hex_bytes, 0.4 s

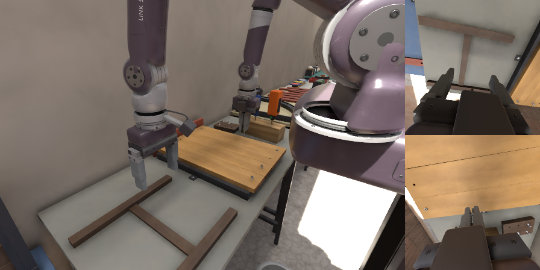R 167 305 749, 0 100 0, -82 0 57, 8. L -106 272 385, 0 100 0, 61 0 79, 84. Base. Camera 406, 0 41 91, 100 1 0

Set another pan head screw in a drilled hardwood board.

A893E47FD8147FB81FFFF8008008008008008001C5800800800
